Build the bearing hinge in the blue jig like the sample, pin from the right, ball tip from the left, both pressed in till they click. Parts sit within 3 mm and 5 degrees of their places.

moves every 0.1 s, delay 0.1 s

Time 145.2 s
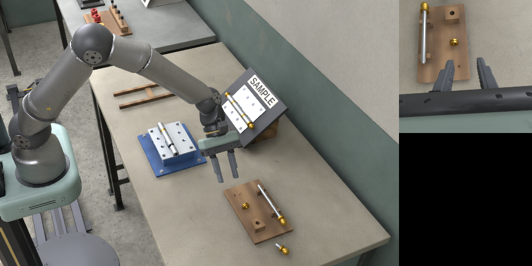C543 R522744458526574438408500462036e435645480

R529513467499500499500e520520485
R520519478
R509523490
R502519499
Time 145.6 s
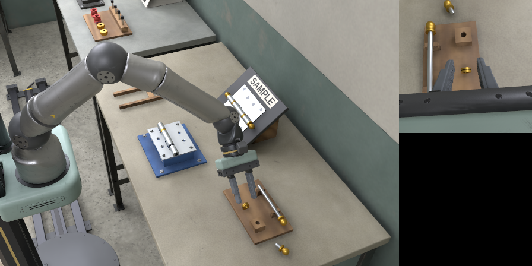C543 R533751445526573437408500462036e444654473

hold
R500502501
hold
hold
R500503500
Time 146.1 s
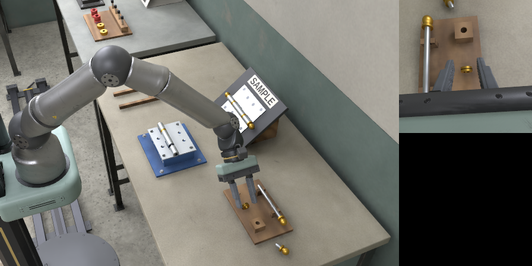C543 R533754446526573437408500462036e446656473

R500506500
R500505500
hold
hold
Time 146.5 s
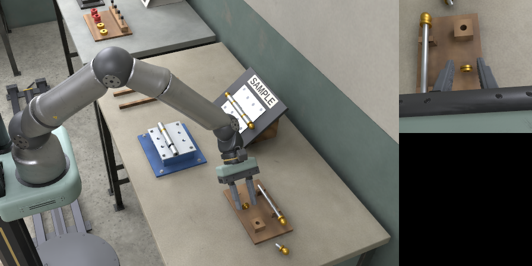C543 R533756446526573437408500462036e447657473

R500500500500500500464
hold
hold
hold
R500498500
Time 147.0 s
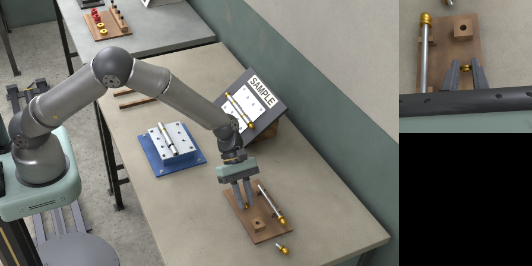C543 R533756445526573437408500462019e447657473

R500489500
R498478501
R490472510499500500500
R480473519497500499500
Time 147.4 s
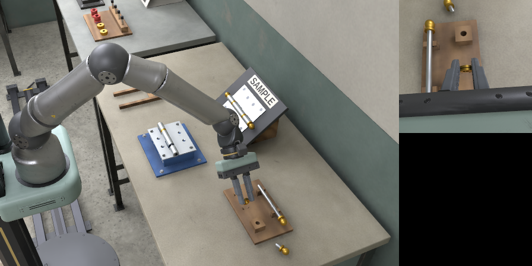C543 R532750446526573437408500462018e445655474

R471482528496500498500
R467492532496500499500
R465497534496500499500
R464497534495500498500
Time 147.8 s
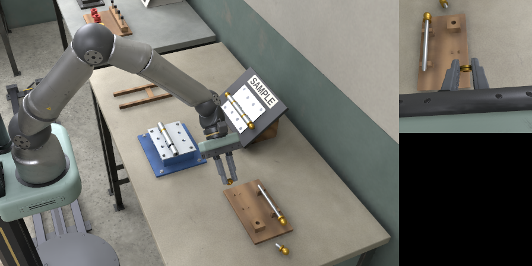C543 R519743459528569433408500461018e436646481

R464497534495500498500
R465497534496501499500
R465497534496501499500e488493514
R464497534495500499500e489494513
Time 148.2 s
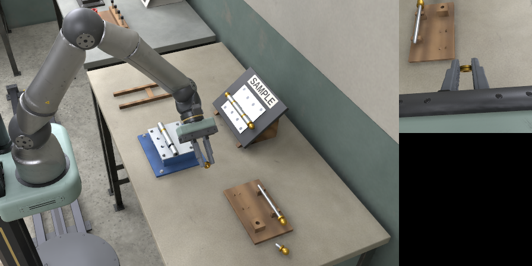C543 R503741474530563428408500461018e429640489

R464497534495500498500
R465497534496501498500
R466497534496501499500
R468498532496500499500
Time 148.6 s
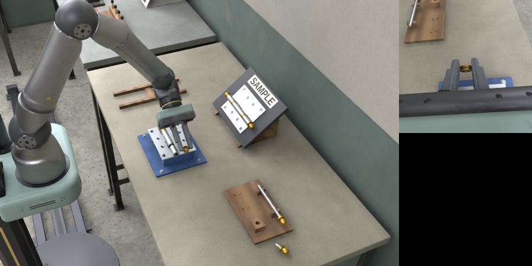C543 R487740489532557424408501461018e424638496

R476504523497500499500
R485509514498500500500
R493507506
R498502502
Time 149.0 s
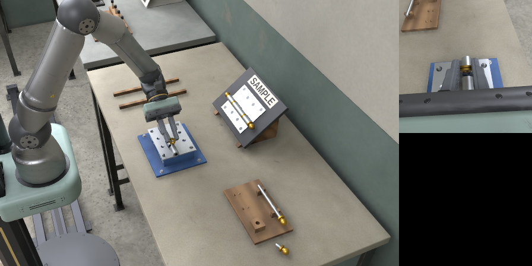C543 R478742498533553422408500461018e423638502

hold
hold
hold
R500502500500501499506
R500504500
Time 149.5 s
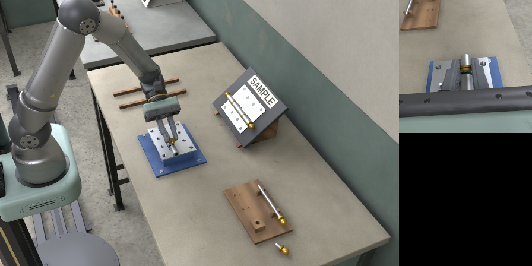C543 R478742498533553422408500461018e423638502

R500503501
R500502501
R500502501503500502500
R500503500507500503500
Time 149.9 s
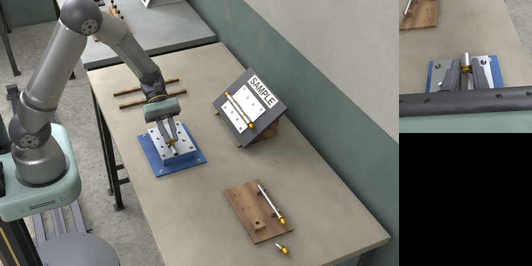C543 R478743498533553422408500462019e425639503

R500504498512500505500
R501506498513500506500
R501506498512500505500
R501507499509500503500
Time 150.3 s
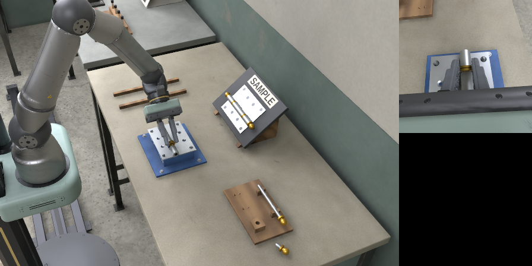C543 R478745498528566431408500462019e421636498

R500507499505500502500
R500506500
R500503500
R500502500
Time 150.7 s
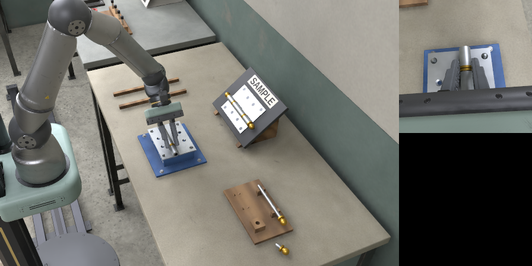C543 R478748498526573437408500462019e420636496

hold
hold
R500501499500500500517
hold
hold
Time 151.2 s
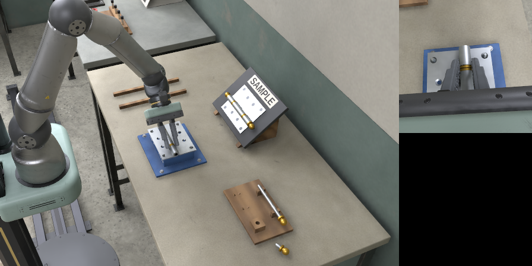C543 R478748498526573437408500462021e420636496

hold
R501494500
R503482499
R511479490
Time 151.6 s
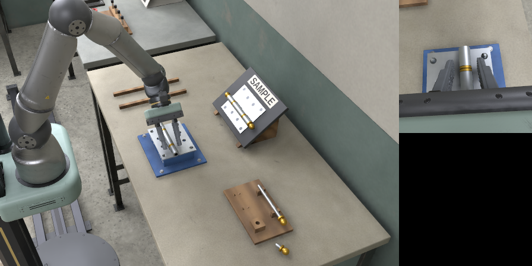C543 R478747498526573437408500462036e419635496

R525486477e501499487
R537495469
R540499466
R540500466
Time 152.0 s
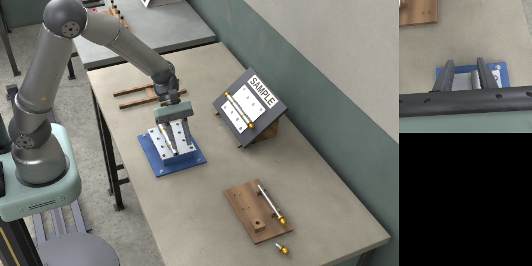C543 R488741489526573437408500462036e419635491

R541501465
R541501465
R541501466
R540500466
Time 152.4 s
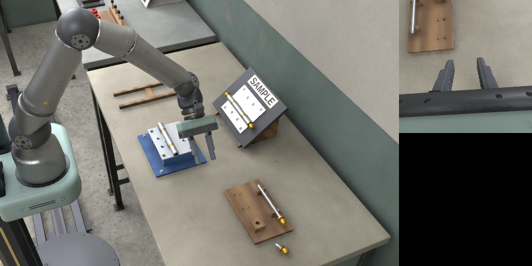C543 R506741474526573437408500462036e427639486

R540501466499499499500
R541501465
R541501466e522520482
R540500466
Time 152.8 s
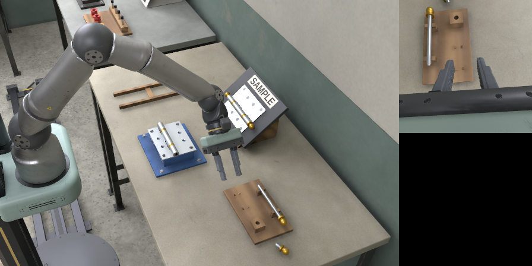C543 R524742458526572436408500462036e437646480

R540500465
R541501466
R541501466
R538505468
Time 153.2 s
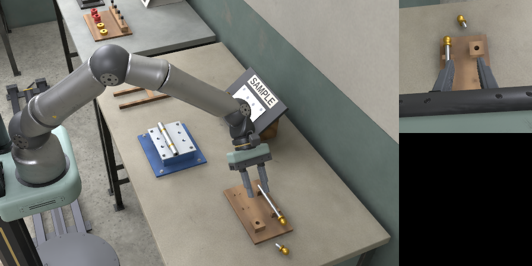C543 R542742443526573436408500462036e447657473

R533511473
R523518482
R511523492
R503519499
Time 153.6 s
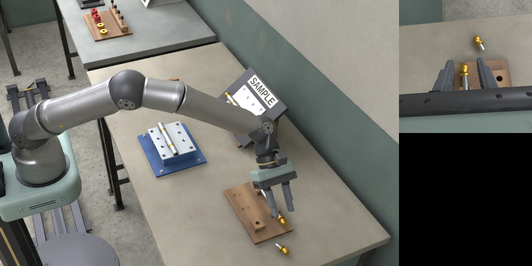C543 R556746431526573436408500462036e456671468

R500510502
hold
hold
hold
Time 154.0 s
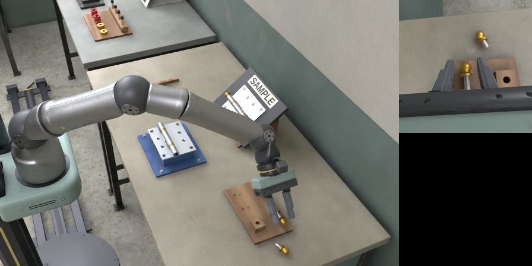C543 R557752431527572436408500461036e458674468

hold
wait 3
R500506500
R500511500
R500509500
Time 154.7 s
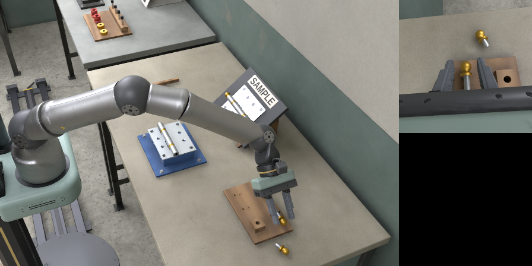C543 R557753431527572436408500461036e458674468

R500503500
hold
R500500500499500500464
R500500500
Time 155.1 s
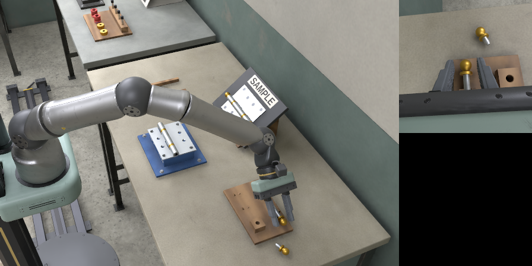C543 R557755431527572436408500461036e459675468

hold
hold
R500499500
R500489500
R497479501
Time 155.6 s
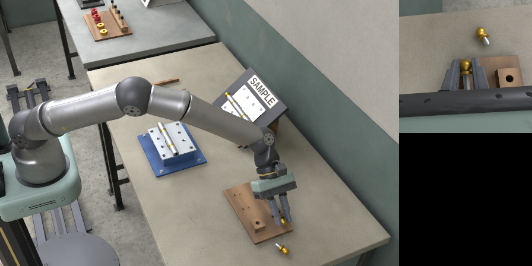C543 R557755431527572436408500461019e459675468

R483478506
R468484511
R459491514
R455498516
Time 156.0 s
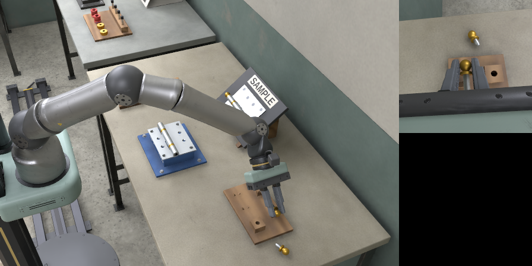C543 R550747433527571436408500461019e452665469

R454501516
R454501516
R454501516
R454501517
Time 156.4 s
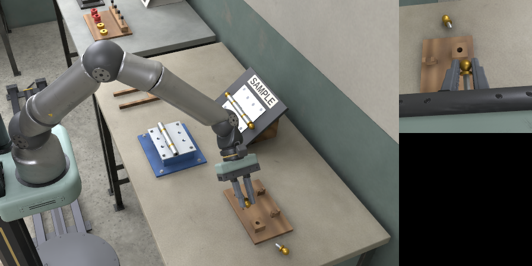C543 R530746440527571436408500461019e441651473

R454501517
R454501516e475481506
R456502517
R460503517
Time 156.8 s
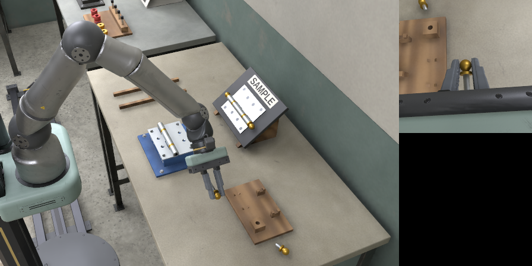C543 R509747447527571436408500461019e429641477

R472506518
R484508516
R493506510
hold
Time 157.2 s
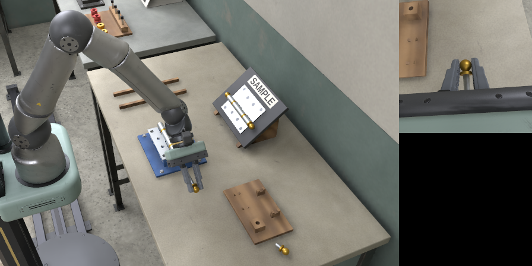C543 R496749455527571436408500461019e424637481

R500500500501500500500
R501500500
hold
R500500503
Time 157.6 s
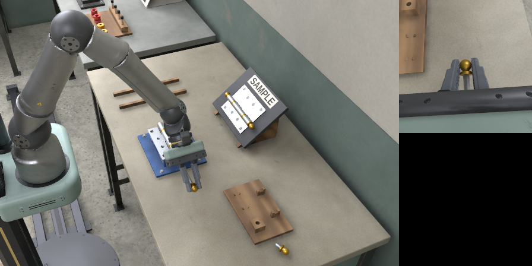C543 R496750455527572436408500461019e424637481

R499499504
R498499505
R497500505
R497500505
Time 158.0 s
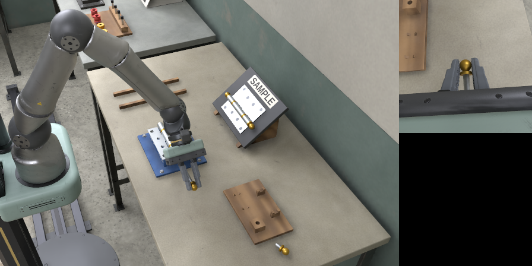C543 R495749457527572436408500461019e424637482

R498500505
hold
hold
hold
